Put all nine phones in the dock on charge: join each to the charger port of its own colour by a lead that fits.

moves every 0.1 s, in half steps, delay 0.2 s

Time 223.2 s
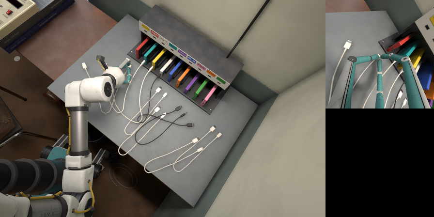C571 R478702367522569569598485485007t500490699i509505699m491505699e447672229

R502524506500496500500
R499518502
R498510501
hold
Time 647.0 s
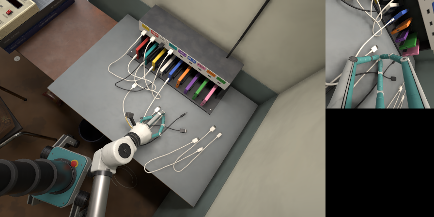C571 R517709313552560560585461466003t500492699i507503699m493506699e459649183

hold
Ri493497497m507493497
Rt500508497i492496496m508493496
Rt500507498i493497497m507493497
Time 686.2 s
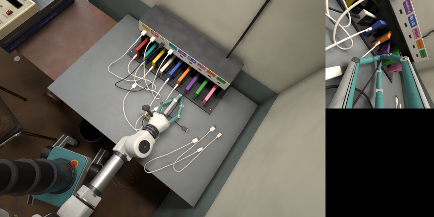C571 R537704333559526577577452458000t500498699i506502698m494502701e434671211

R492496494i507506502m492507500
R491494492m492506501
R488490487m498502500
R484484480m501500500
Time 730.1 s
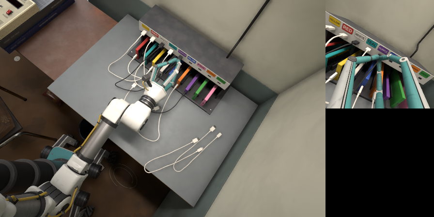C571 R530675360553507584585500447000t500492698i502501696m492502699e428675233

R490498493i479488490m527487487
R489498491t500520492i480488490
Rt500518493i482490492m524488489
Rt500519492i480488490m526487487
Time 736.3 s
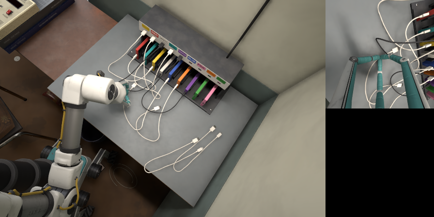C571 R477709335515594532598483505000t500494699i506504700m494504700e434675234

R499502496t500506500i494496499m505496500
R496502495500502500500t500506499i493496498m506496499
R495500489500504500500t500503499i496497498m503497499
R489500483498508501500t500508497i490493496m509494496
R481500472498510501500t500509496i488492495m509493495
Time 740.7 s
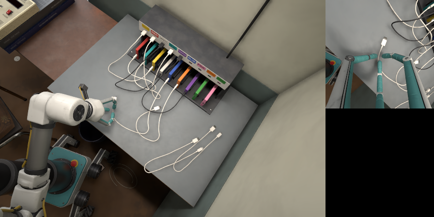C571 R464705317525592531596482477019t500484699i513508700m486508700e412672218

R500478506531498491500
R500480508538498489500e478466413
R501484510544498487500e474458403
R500488508544500487500e470454407
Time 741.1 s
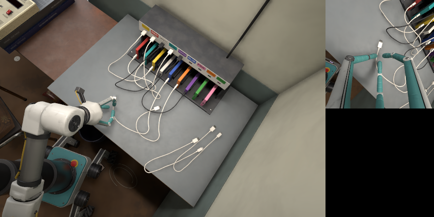C571 R464701319528585545595482475019t500484700i514508700m486508699e408669208

R498490507536500489500
R497494505525500493500
hold
hold
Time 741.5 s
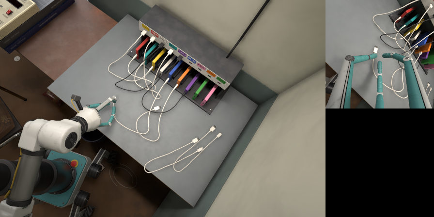C571 R465699321533572561594481471019t500484700i514508700m486508699e404662196

hold
hold
hold
hold
hold
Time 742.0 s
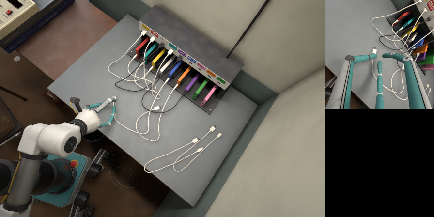C571 R465698321534570563594481471019t500484700i514508700m486508699e403662195

hold
R499500502
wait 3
R500498500499492498500
R499496498499484498500
R503496495499474498500
R505494494500466500500
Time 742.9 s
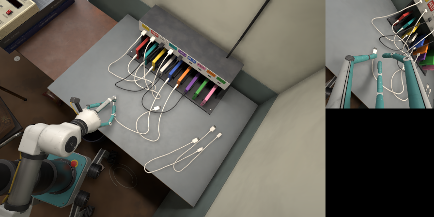C571 R465699322533570564594481473019t500484700i514508700m486508699e404662195

R505494494500460500500
R505496494500458500500
R507494494500456500500
R507494494500456500500
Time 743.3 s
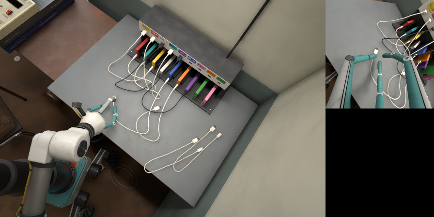C571 R465698321519570569598480493019t500484700i514508700m486508699e423659185

R508496493500456500500e664438462
R507496496501458502500
R508498498501462502500
R504498499498468501500
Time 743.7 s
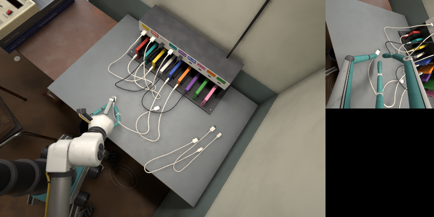C571 R465698320504569572597480513019t500484700i514508700m486508699e441653180

R504500499498478501500
R501500498500486500500
hold
hold
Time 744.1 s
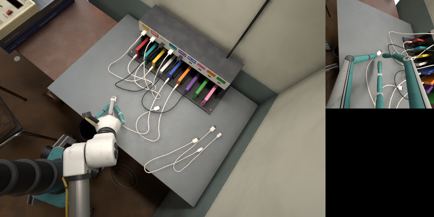C571 R466698320491570571593481530019t500484700i514508700m486508699e462643177

hold
hold
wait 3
R497502511500506500500t500501499i498499499m501499499
R497506524500510500500t500506498i493496497m507496498
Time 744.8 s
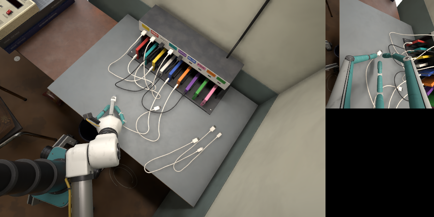C571 R466698319490569571593481531019t500484700i514508700m486508699e463642177

R494514537500518500500t500502500i498499500m501499500
R493520546500522500500i498499500m501499500
R493528548498526501500t500504499i494496498m505497498
R492534542498528501500t500501500i499499500m501499500
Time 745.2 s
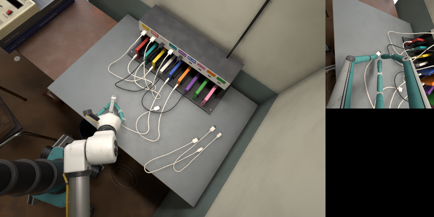C571 R466700324496569572595481524012t500487699i510506699m489506699e456650182

R493534531500524500500t500499501i503502502m498501502
R492532517500518500500i505503502
R496526507
R497518503500506500500
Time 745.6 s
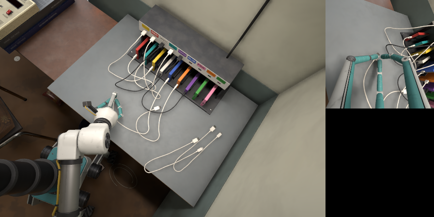C571 R466705329505570572598481511012t500487700i511506700m489506700e443659189

R498512501
hold
hold
R500504500t500499500m499500499
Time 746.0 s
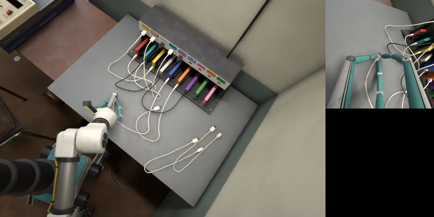C571 R466707330507569572598481509013t500487699i511507699m489507700e440660190

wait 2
R498502501499500496500t500496501i503501500m498501500
R497502503498500492500t500495501
R492502502499500490500t500495501i502501500
R488504503503500489500t500495501
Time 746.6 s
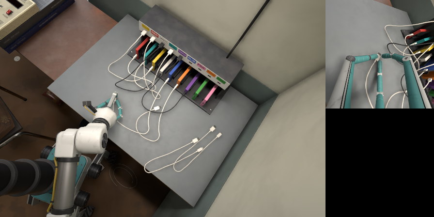C571 R466707330508569572598480508016t500486699i513507699m487508699e439661190

R488506501508502483500t500496501
R487506500510502478500t500501500i498499500m502499500
R487506498514502475500t500505499i495498499m504497499
R486506496515502475500t500509497i491495497m508495497
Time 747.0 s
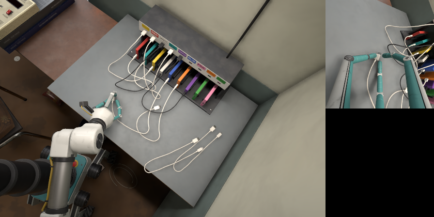C571 R465708330514567573596472507020t500482700i514507699m487508699e432661189

R489504497517500478500t500508497i491495496m508495496
R491504497514500483500t500499501i503502501m498501501
Rt500499501i499500501m500499501
Rt500504499i494497499m505496499
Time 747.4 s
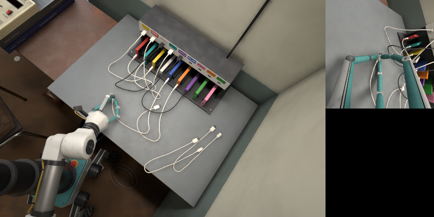C571 R464708330521559578592461504007t500488698i508504697m492505697e423661188

hold
Rt500503499i496498499m503498499
Rt500502500i497498499
hold
Rt500501500i498499499m501499500
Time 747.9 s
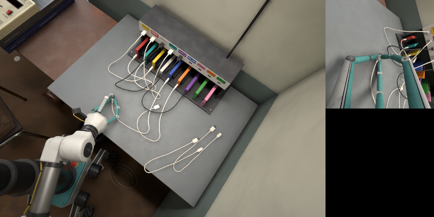C571 R464708330523556579591459503007t500488698i508505699m492505698e418660187

Ri499500500m500499500
Rt500499500m499500500
R500498500501494504500
R502498501501486510500i499500500
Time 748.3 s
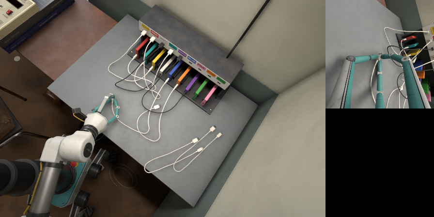C571 R464708330523556579591459503008t500488699i509505699m491505699e418660187

R506498500500482513500
R508498500500478515500t500502500i498499499m502499500
R506498500498478515500t500504499i496497498m504498499
R504498501498480513500i495497498
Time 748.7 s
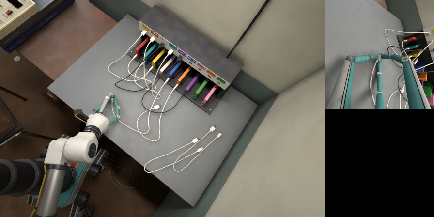C571 R464708330517557581592462508010t500487699i509505699m491505699e427659185

R502498501499486511500t500504498i494496498m505497498
Rt500505499i493496498m506496498
R498496501t500506498i492495497m507495497
R496490501
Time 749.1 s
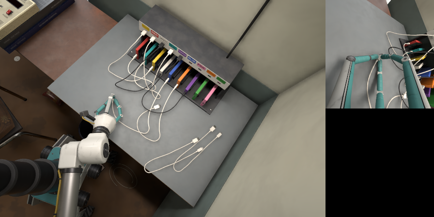C571 R464708330503558582593469518007t500489698i508505698m492505698e447654182

R498484501i492495497
R498478501t500506498m507495497e514492498
R498474501m508495497e516490497
R499474502e514492498
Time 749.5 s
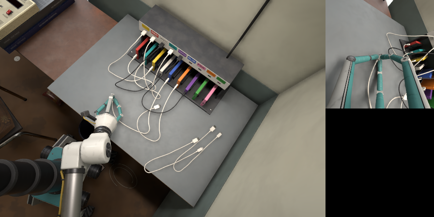C571 R464707330502558582594470519005t500489698i506504698m493505698e449653182

R499478502m508494496e512494497
R498484501t500507498i493496497e510494497
R498490501i492496497e508496498
R498494501e506496498
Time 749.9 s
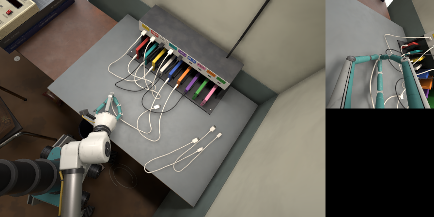C571 R464704330502558582594470519005t500489698i506504698m493505698e450652182

Re506496498
hold
Ri493495497m508493496
hold
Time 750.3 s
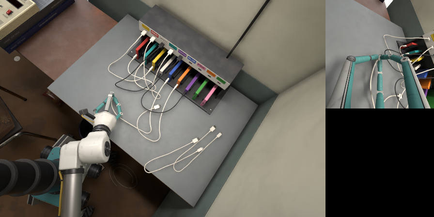C571 R464703330502558582594470519004t500490698i506504698m493505698e450652182

hold
R510492497504504505500
R523484493505508511500
R532478488509510516500
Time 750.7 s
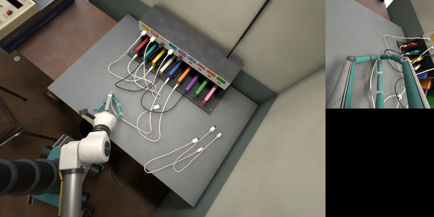C571 R464702330502558582594471519004t500489698i506504698m493504698e450652181

R540476486509512518500
R552470485514514525500
R565462487517518530500
R576458488521522536500
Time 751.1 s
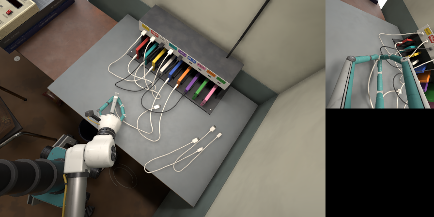C571 R469699328501554584597478513004t500489699i506504698m493504698e452650179

R583456490521522537500t500508497i492496497m509492496
R583458492521524537500
R585456498521524537500i492495497
R584458502521524537500t500509497i491495496m510491495
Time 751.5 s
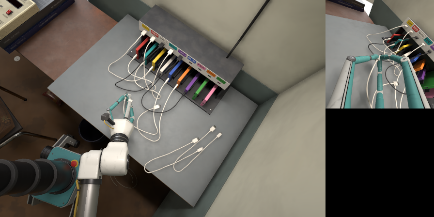C571 R481693327501545589600496500004t500489698i506504698m493504698e457644175

R585460506521524537500
R584462511521524537500
R584464515521524537500
R583466519522524539500
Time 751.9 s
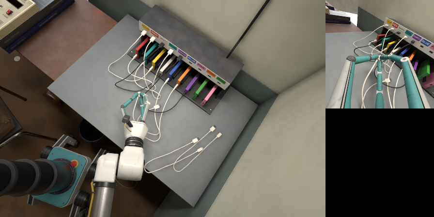C571 R497685327506533594597520487004t500490698i505504698m493504698e464639174

R580468524522522539500
R579472529520522540500t500507498i495496498m508492496
R577474534520522538500t500506498i496497499m507493497
R573476537520524538500i497497499m507494497
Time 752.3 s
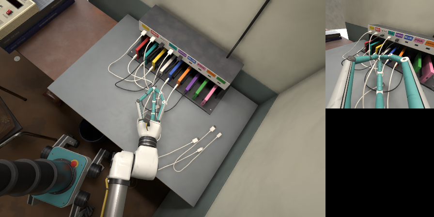C571 R509680330511524597590540480004t500490698i505504698m493504698e467639177

R571480542521524537500
R566484547521524537500
R563488550521524537500
R560494555522524539500
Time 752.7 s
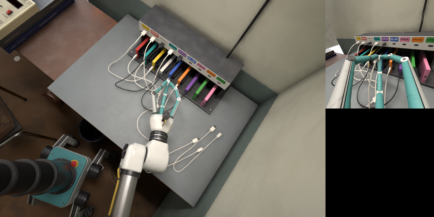C571 R523676336520514597574562476005t500489698i506504698m493504698e468647186

R557496558521522537500
R549500559518520534500
R541502553515518529500
R528502544511514524500e477540569
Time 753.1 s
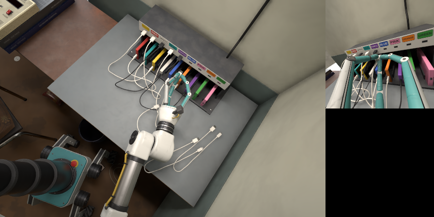C571 R534675345529508595557579476005t500489698i506504698m493504698e462659199

R518500532509510516500i493496497m508496497e488524551
R513500521505506511500e496514535
R508498514504504507500
hold
